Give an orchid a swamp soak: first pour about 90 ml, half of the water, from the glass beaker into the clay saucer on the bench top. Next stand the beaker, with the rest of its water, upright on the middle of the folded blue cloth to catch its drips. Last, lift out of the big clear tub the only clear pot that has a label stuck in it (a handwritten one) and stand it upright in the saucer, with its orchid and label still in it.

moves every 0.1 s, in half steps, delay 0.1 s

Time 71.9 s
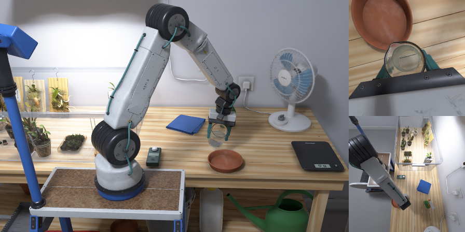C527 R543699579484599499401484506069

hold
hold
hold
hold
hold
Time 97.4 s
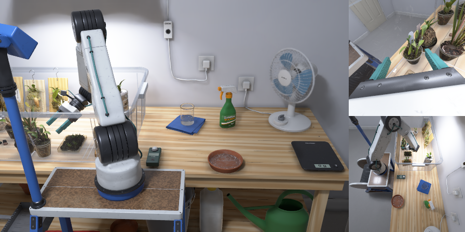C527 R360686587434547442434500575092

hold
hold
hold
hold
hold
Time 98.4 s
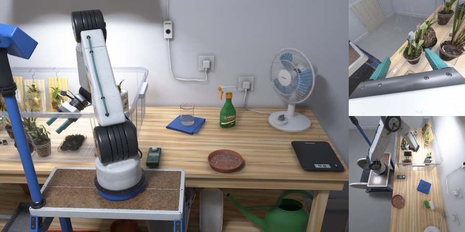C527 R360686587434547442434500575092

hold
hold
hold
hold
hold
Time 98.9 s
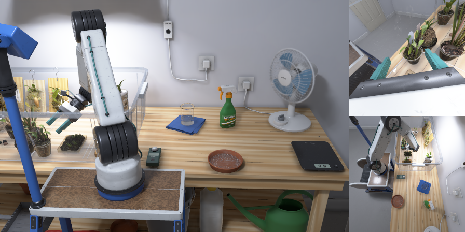C527 R360686587434547442434500575092

hold
hold
hold
hold
hold
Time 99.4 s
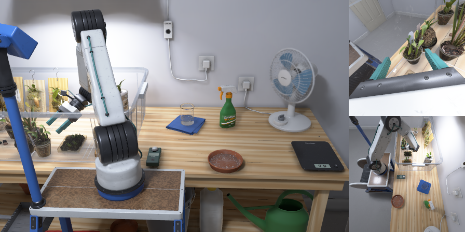C527 R360686587434547442434500575092

R488512496
R474526490
R468534486500502500500
R466536486
R468534486
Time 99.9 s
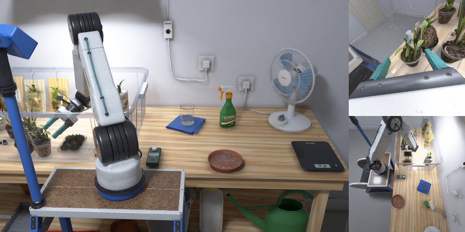C527 R354692584433547442434500576092

R470532482
R474528482500502500500
R476524482
R478520484
R482518486
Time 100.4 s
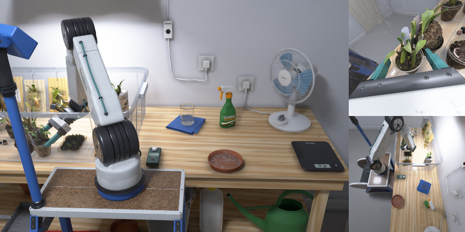C527 R346700580433547442435500576092

R490510492
hold
hold
hold
hold
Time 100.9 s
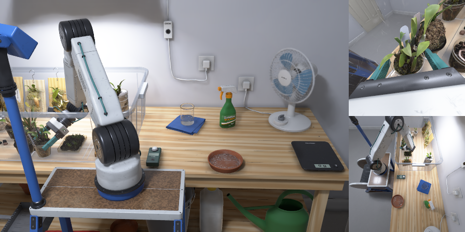C527 R344702578433547443435500576092

hold
R500500500500500500497
hold
hold
hold
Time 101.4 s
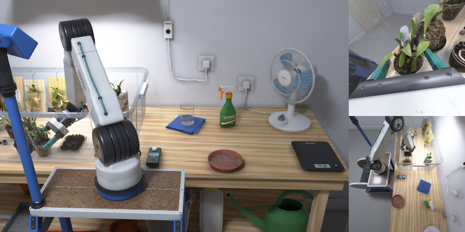C527 R344702578433547443435500576092

hold
R500500500500500500497
hold
R500500500500500500497
hold
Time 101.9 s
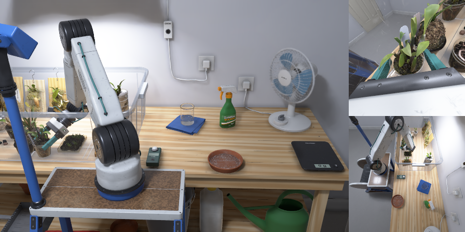C527 R344702578433547443435500576083

R500498500500500500497
hold
hold
R502500498500500500497
hold
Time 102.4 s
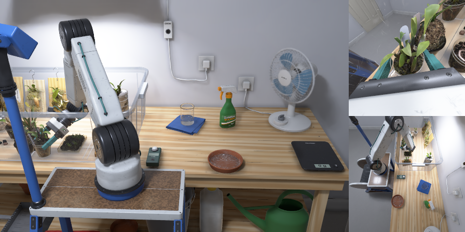C527 R344702578433547443435500576081

R500500500
R500500502500500500497
hold
hold
hold
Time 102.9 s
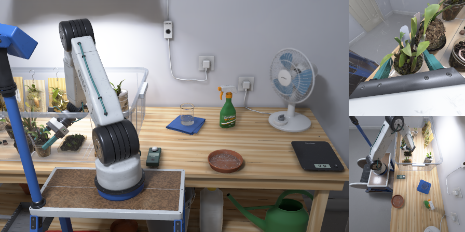C527 R345702578433547443435500576080

hold
hold
R500500498500500500497
hold
hold
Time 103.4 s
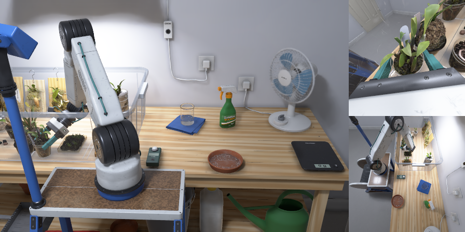C527 R345702578433547443435500576079

R500484502
R502464504
R510444506
R516430512
R524420518
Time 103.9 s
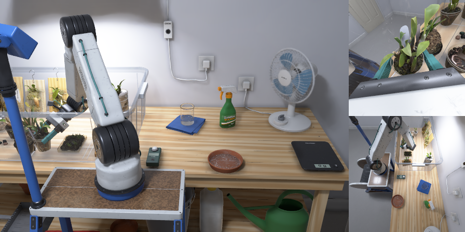C527 R346693579433547443435500576079

R532414520500502500500
R546418518500508500500
R560424517500514500500
R570432515500518500500
R578436513500520500500
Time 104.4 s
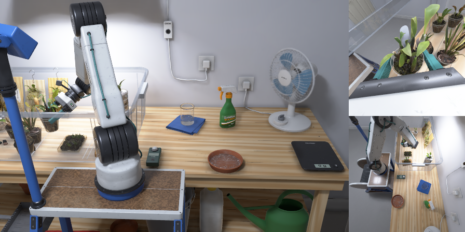C527 R359670585429547449442500581079

R584440513500522500500
R586444511500524500500
R586444511500526500500
R586444511500526500500
R588444511500524500500
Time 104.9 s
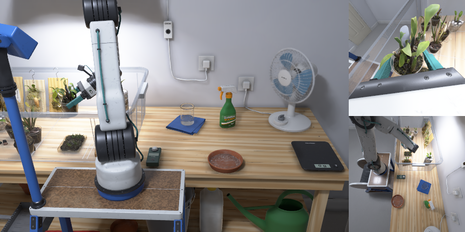C527 R382654588418547467462500593079

R588446511500524500500
R588446511500524500500
R590448511500526500500
R592448511500526500500
R592450509500524500500
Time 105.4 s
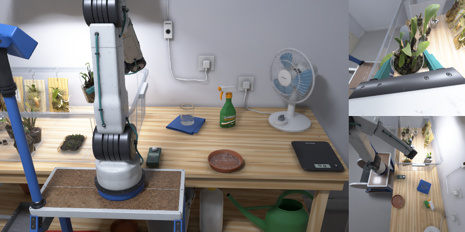C527 R408639591413547488486500599079

R594454509500526500500
R596456507500526500500
R598460505500526500500
R600466503500526500500
R604474499498526500500
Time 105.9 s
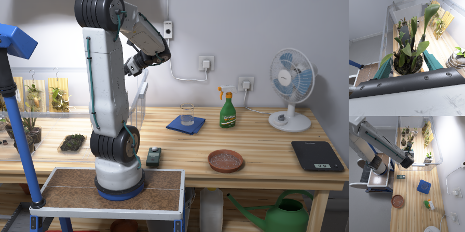C527 R434627593412547510511500599079

R606484495500526500500
R604500489500526500500
R602514485500526500500
R600526481500526500500
R600534477500526500500
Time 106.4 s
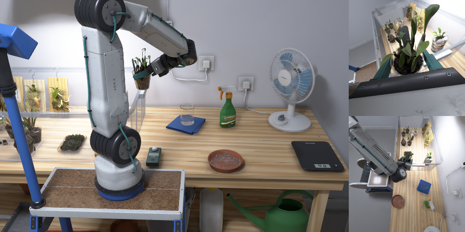C527 R463626590417547532536500593079

R596540475500526498500
R594546473500526498500
R592550471500526500500
R592552471500526500500
R590554471498526498500
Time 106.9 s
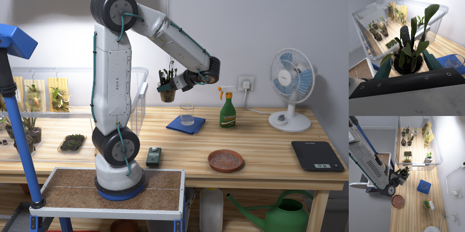C527 R489638582428546552558500581079

R590556469498524498500
R588558469500524500500
R586560469500526500500
R586562467500526498500
R588560467500526498500
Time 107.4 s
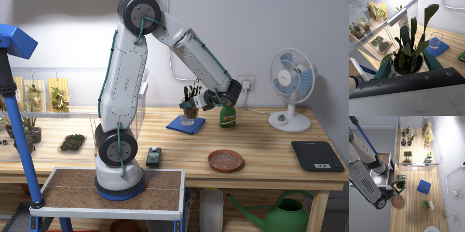C527 R514653573443547567576500565079

R588560467498526500500
R586562467498524500500
R582564469500524500500
R576566473500522498500
R564570477500518498500
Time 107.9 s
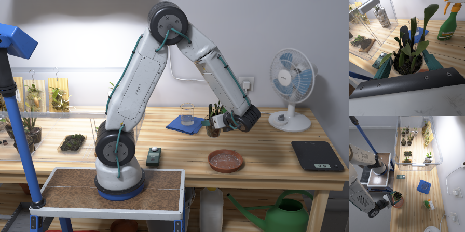C527 R537670564460547579589500545079

R550574481500516500500
R536576486498512500500
R522572490498506500500
R510558496
R504540498500502498500
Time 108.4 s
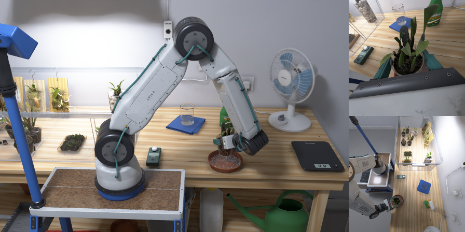C527 R548690560468547582593500536079

R500520500
hold
R500500500
hold
hold
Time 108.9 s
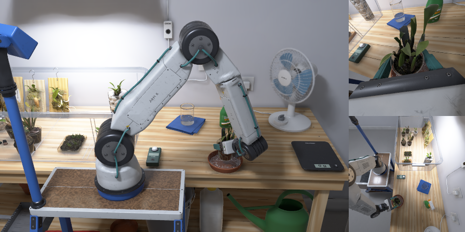C527 R548694560469547583594500535079

hold
hold
hold
hold
hold
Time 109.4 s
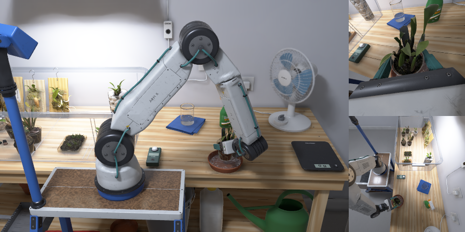C527 R548694560469547583594500535079

hold
hold
hold
hold
hold
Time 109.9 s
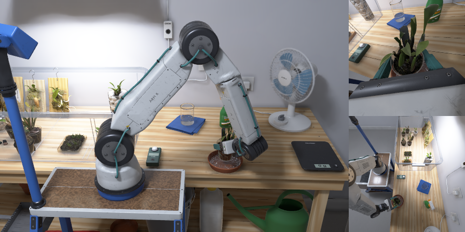C527 R548694560469547583594500535079

hold
hold
hold
hold
hold
